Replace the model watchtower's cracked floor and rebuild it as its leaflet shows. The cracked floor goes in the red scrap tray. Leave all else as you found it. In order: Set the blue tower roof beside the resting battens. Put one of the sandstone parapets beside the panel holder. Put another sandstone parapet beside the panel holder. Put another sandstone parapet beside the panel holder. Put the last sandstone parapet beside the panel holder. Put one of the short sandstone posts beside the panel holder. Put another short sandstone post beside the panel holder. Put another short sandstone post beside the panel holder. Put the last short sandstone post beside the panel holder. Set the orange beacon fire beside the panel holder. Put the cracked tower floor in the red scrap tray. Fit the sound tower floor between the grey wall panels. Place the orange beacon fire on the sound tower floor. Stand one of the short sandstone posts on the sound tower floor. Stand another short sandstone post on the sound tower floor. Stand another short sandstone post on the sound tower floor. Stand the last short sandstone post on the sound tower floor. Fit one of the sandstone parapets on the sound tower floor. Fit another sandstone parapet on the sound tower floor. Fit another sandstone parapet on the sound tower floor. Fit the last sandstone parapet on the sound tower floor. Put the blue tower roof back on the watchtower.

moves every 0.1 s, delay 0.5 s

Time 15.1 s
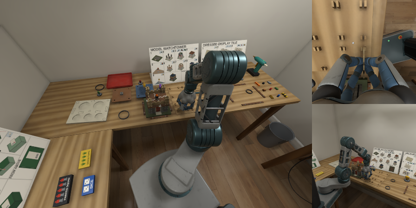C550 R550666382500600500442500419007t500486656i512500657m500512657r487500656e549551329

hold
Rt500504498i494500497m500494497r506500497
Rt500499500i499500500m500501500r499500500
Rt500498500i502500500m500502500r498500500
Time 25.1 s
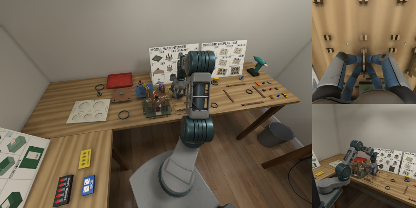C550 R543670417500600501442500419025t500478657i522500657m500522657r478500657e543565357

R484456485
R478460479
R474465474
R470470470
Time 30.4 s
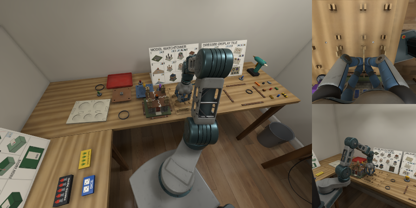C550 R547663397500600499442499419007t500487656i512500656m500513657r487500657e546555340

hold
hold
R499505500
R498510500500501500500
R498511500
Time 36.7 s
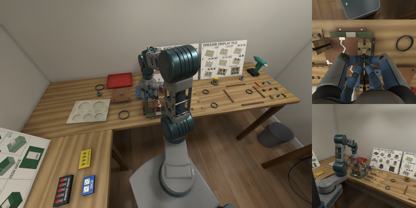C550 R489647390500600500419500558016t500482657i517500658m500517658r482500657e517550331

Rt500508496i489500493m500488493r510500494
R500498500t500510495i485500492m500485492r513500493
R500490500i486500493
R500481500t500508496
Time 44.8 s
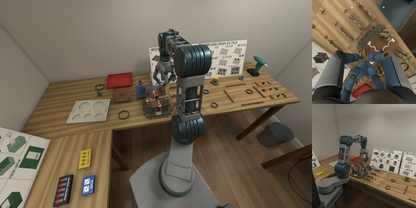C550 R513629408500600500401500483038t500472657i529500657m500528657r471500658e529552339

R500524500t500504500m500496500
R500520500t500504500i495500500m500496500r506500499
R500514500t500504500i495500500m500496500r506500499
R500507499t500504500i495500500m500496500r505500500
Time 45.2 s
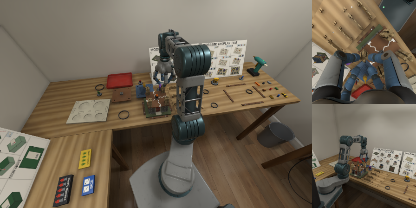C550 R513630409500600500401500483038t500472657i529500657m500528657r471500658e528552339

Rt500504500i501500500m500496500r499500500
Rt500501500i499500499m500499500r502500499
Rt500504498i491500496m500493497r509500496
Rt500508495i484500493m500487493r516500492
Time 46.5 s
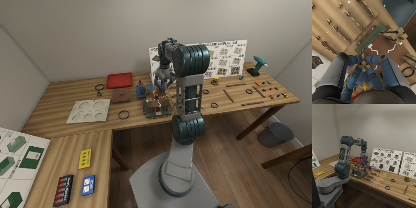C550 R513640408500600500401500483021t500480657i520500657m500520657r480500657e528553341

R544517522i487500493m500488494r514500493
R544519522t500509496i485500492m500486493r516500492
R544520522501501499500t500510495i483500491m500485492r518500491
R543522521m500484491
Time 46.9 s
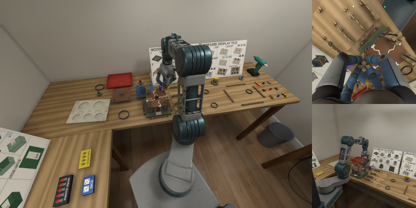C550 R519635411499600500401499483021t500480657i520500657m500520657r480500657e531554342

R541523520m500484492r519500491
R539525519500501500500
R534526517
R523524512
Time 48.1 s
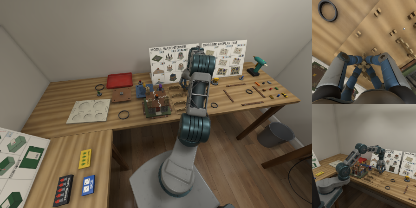C550 R561661432499600499401499484020t500480656i519500657m500520657r481500657e549573365

Rt500502499i497500498m500497498r504500498
Rt500499500i501500500m500501500r499500500
Rt500497500i503500500m500503500r497500500
Rt500495500i505500500m500505500r495500500
Rt500492500i508500500m500508500r492500500
Rt500494500i506500500m500505500
Rt500497500r496500500
Ri501500500
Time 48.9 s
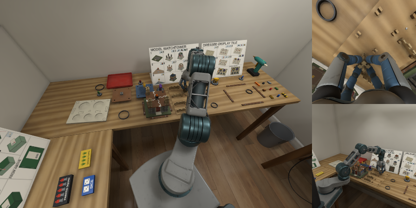C550 R561663432500600500401500484023t500479657i521500657m500521657r479500658e549574365

hold
hold
R500491500
R500482500
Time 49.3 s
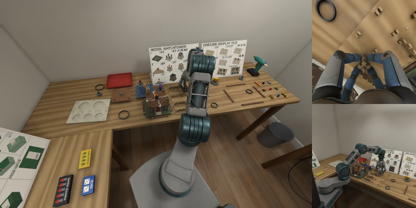C550 R561663432500600499401500484037t500472657i528500657m500528657r472500658e549574365

R499475500
R498473499
R489475496
R478478492
R465480487
R457479484
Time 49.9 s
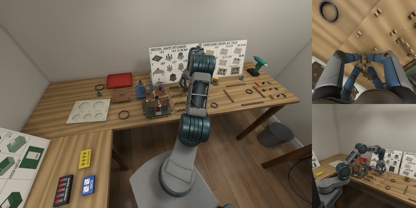C550 R561659432500600500401500484038t500471657i529500657m500528657r471500658e549573364

R454479482
R453481482e482485481
R453482482
R454483482
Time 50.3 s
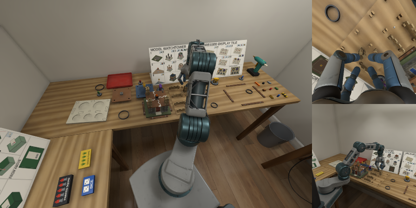C550 R556649430500600500401500485038t500471657i529500657m500528657r471500658e546568361

R452484482
R451484482
R452484482
R452485482500499500500
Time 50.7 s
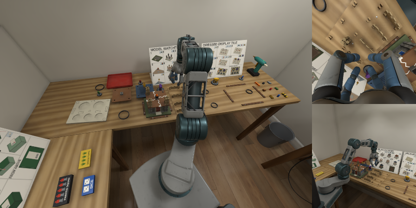C550 R537640423500600500401500484038t500471657i529500657m500528657r471500658e537560353

R452488481
R452489482
R457492484
R464496487
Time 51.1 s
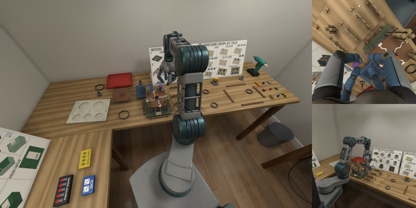C550 R517633416500600500401500485038t500471657i529500657m500528657r471500658e529555346

R478503491
R490508496
R498508499
R499504500
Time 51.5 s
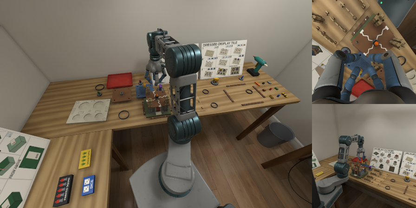C550 R497628408500600500401500484038t500471657i529500657m500528657r471500658e521553340

hold
hold
hold
R501507500
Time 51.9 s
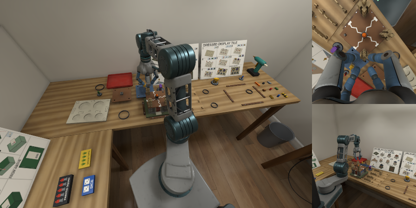C550 R486628404500600500401500484038t500471657i529500657m500528657r471500658e516552339

R500516500500499500500t500504501i496500501m500496501r505500500
R500522500i496500501
R500524500t500505500i495500500m500496500r505500500
R500520500t500506500i494500500m500495500r506500500
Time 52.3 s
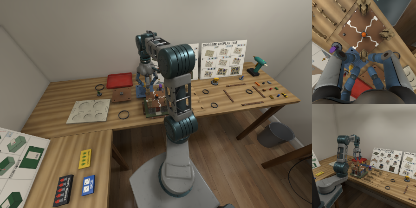C550 R486629404500600500401500484038t500471657i529500657m500528657r471500658e516553339

R500514500t500506500i494500500m500495500r505500500
R501507499t500505500i494500500m500495500r506500500
Rt500501499i498500499m500499499r501500499
R500501500t500505497i492500496m500492496r508500496
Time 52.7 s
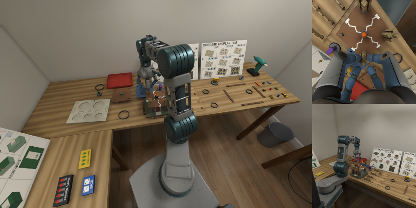C550 R486636404500600500402500483031t500475658i526500658m500525658r475500658e516553341

Rt500510495i486500492m500485493r515500492
Rt500513494i481500490m500481491r519500490
Rm500482491
R500498500
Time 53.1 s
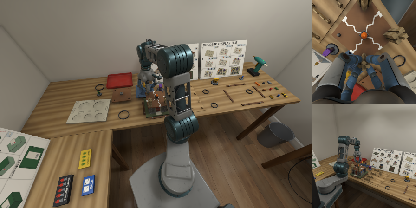C550 R486641404500600500402500483023t500480658i521500659m500521658r479500658e515554342

R500491500r518500491
R502483501
R508481504
R517486508
R531493514
R543499520
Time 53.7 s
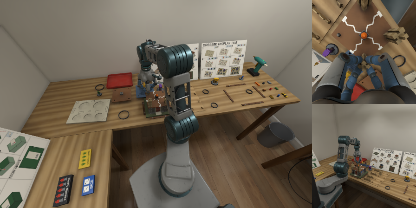C550 R486641404500600500401500483020t500481657i519500657m500520657r480500657e515554342

R549504523
R550509523
R549512523
R549515523
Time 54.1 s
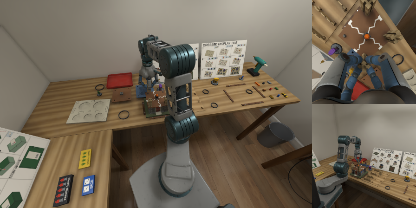C550 R490634406500600500402500483020t500481657i519500657m500520657r480500657e517553341

R548519522
R546523521
R542529519501501500500
R536535517
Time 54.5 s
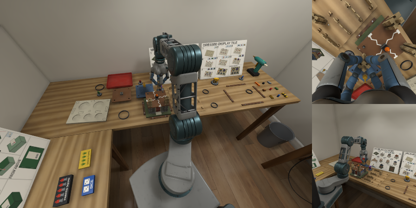C550 R509636414500600500402500483020t500481657i519500657m500520657r480500657e525555346

R523537511
R511535505
R502526501
R500515500
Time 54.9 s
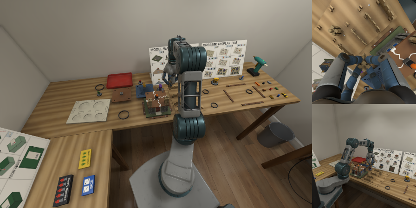C550 R529644424500600499402500483020t500481657i519500657m500520657r480500657e533561355

R499506500
hold
R499501500
hold
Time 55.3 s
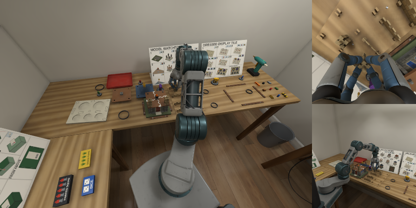C550 R540659429499600500401499483020t500481657i519500657m500520657r480500657e538567362

Rt500509496i486500494m500487494r513500494
Rt500503499i495500498m500495498r505500498
Rt500499500i501500500m500501500r499500500
Rt500497500i503500500m500503500r497500500
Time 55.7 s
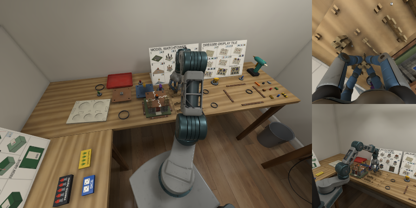C550 R540663429500600500401500483020t500481657i519500657m500520657r480500657e538568363

Rt500495500i505500500m500505500r495500500
Rt500492500i508500500m500508500r492500500
Rm500506500r494500500
Ri504500500m500503500
Rt500499500i501500500r499500500
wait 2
R500491500
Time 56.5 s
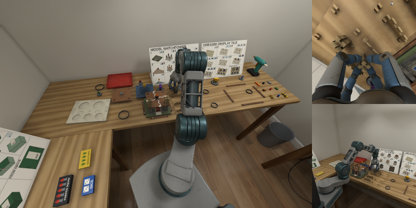C550 R540663429500600500401500483031t500475657i525500658m500525657r475500657e538568363

R500481500
R500474499
R498472498
R491474490e499489487
R482476481
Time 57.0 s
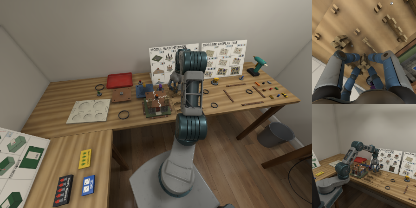C550 R540663429500600500401500483038t500471657i529500658m500528657r472500657e538568363

R474477472
R467477466
R464478463
R465479462
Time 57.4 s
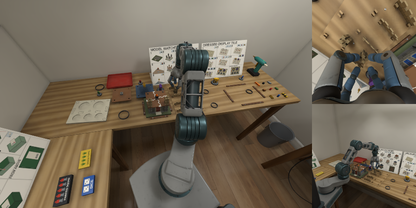C550 R540652428500600501401500484038t500471657i529500658m500528657r471500657e538565360

R464480462
R464481462
R464482462
R464483462
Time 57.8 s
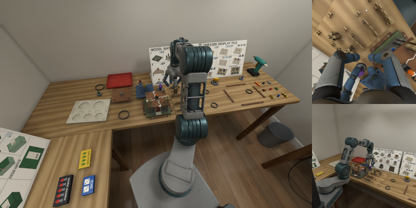C550 R528642416500600501401500484038t500471657i529500658m500528657r472500657e535557348

R463485461
R463486461
R466490465
R471495470
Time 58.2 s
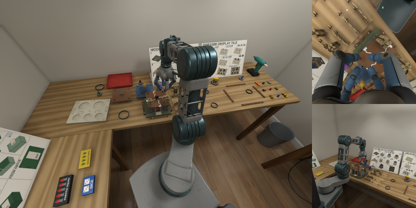C550 R513634400500600501401500484038t500471657i529500658m500528657r472500657e531550333

R481502481
R492507492
R498507498
R499504500
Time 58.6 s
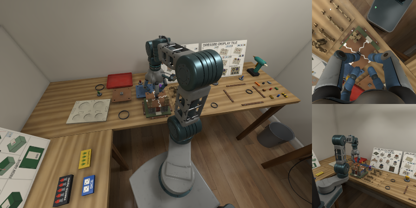C550 R498627384500600501401500484038t500471657i529500658m500528657r472500657e529548321

hold
hold
R501500500
hold
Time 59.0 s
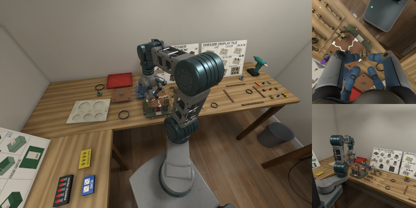C550 R491629377500600500401500484038t500471657i529500658m500528657r472500657e528548316

hold
hold
R500508500499502500500
R500516499499504500500t500505500i495500500m500495500r505500500
R500522499500503500500
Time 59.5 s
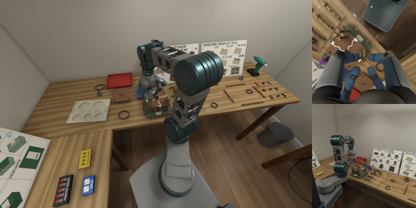C550 R491629377500600500401500484038t500471657i529500658m500528657r472500657e528548317

R500523499t500505500i494500500m500495500
R501520500500501500500t500505500i494500500m500495500r505500500
R500514500t500505500i494500500m500495500r505500500
R500507500t500505500i494500500m500495500r505500500
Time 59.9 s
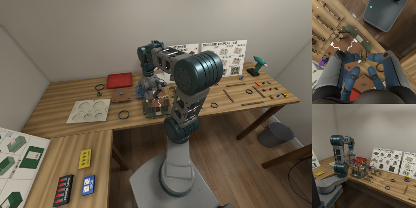C550 R491631377500600499401500485038t500471657i529500658m500528657r472500657e527548317

Rt500501499i498500499m500499499r501500499
Rt500504497i492500495m500492496r508500496
Rt500509495i485500492m500485492r514500493
Rt500511495i481500490m500481491r518500491
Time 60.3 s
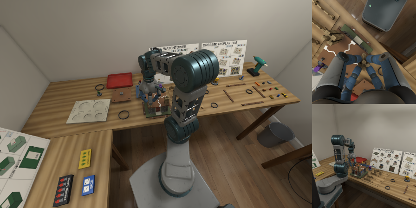C550 R491640377500600499401500488025t500478657i521500658m500522657r478500657e526548320

Ri482500491m500482491
R500498500
R500491500
R501481500
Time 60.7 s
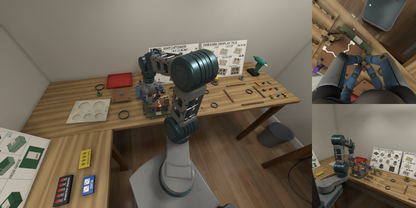C550 R491641377500600499401500488022t500480657i520500657m500521657r479500657e526548320

R503467502
R508459505501499500500
R520463513
R533474520
R542492526499499500500
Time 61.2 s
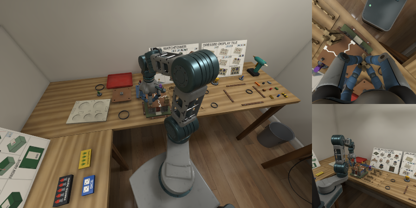C550 R491639377500600499401500488020t500481656i519500657m500520657r480500657e526548320

R544508527
R544519527
R542524526501499499500
R541528525
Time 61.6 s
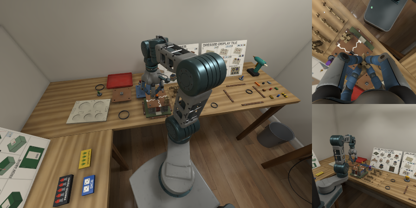C550 R497624380500600501401500487020t500481656i519500657m500520657r480500657e529548316

R539531524
R537534523501499500500
R536536522
R534539521
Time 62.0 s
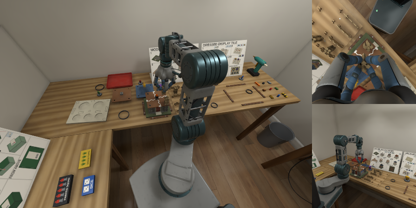C550 R515628391499600499401499486020t500481656i519500657m500520657r480500657e532548322

R530540519
R521537513501499499500
R512532508
R505523503
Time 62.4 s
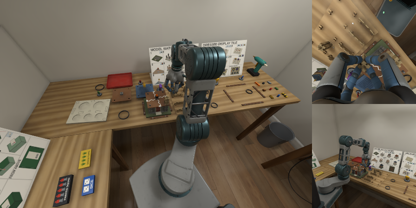C550 R532641401499600499401499484020t500481656i519500657m500520657r480500657e536551333

R501515501
R500506500
hold
hold
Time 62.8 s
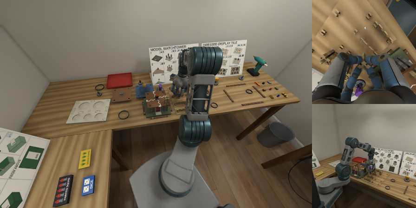C550 R543657408500600499401500483020t500481656i519500657m500520657r480500657e541556345

Rt500508497i486500494m500487494r513500494
Rt500503499i495500498m500496498r504500498
Rt500499500i501500500m500501500r499500500
Rt500497500i503500500m500503500r497500500
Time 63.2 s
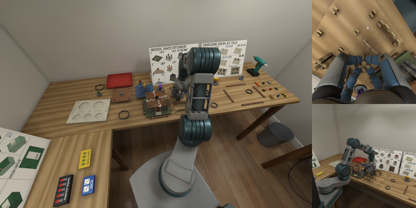C550 R544663409500600500401500483020t500481656i519500657m500520657r480500657e542558348

Rt500495500i505500500m500505500r495500500
Rt500492500i508500500m500507500r493500500
Rt500494500r495500500
R500500500i504500500
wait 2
R500492500
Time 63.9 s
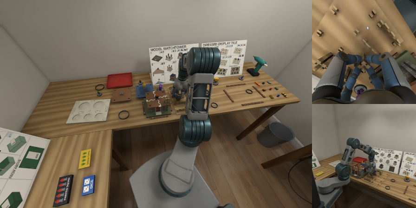C550 R543663409500600500401500483029t500476657i523500657m500524657r476500657e542558348

R500483500
R500476500e504495489
R499473499e503495488
R495474494
R488475488
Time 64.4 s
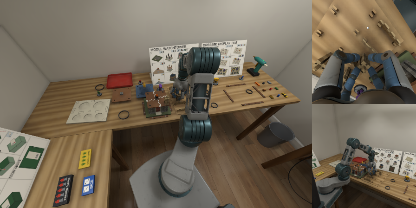C550 R543663409500600500401500483038t500471657i528500657m500529657r472500657e542558348

R480473481
R476471474
R472470471
R471471469
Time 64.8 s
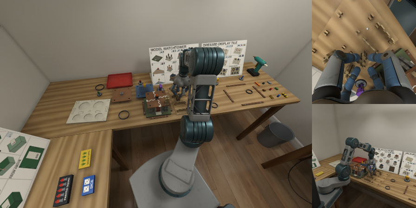C550 R543654408500600500401500483038t500471657i529500658m500529657r472500657e542556344

R470473469
R471475469
R474480472
R479487478
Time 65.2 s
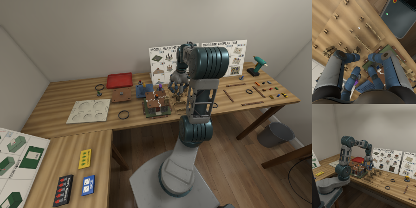C550 R536642401500600501401500483038t500471657i528500657m500529657r472500657e540551333

R487498487
R494506494
R498506498
R499503500
